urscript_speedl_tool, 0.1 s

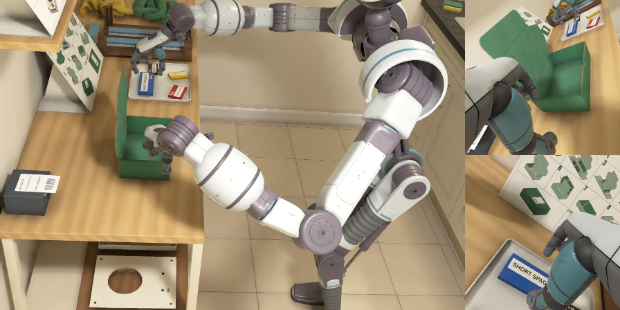R -203 1165 1992, -2 100 0, -99 -2 -11, 46, tips 22 12 152, 22 101 152, 8 55 94. L -104 1093 1356, -9 99 14, 54 17 -83, 36, tips 23 -16 149, 25 -91 136, 9 -54 92. Base. Camera 1246, 7 61 79, 99 -11 0

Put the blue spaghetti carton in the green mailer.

speedl(in_tool([-0.018, 0.007, 0.007, -0.01, 0.03, 0.03]), a=5) # right
rq_move(184) # right
set_thumb([0.000, 0.000, 0.000]) # right
set_index([0.000, 0.014, -0.010]) # right
set_middle([0.000, 0.000, 0.000]) # right
speedl(in_tool([0.000, 0.000, 0.000, 0.00, 0.00, 0.00]), a=5) # left
rq_move(198) # left
set_thumb([0.003, -0.029, -0.017]) # left
set_index([0.000, 0.000, 0.000]) # left
set_middle([0.000, 0.000, 0.000]) # left
set_base([0.000, 0.000, 0.00])
